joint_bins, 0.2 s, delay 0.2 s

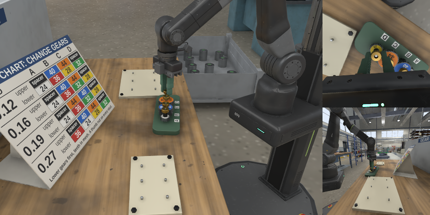R joints 14 29 99 0 52 -22, 454 -165 68, 0 0 -100, -14 99 0, 23. Torso joints 393. Camera 924 622 529, -43 -75 -50, -87 49 0

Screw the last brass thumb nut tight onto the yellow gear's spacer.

127 128 129 127 127 214 36 128
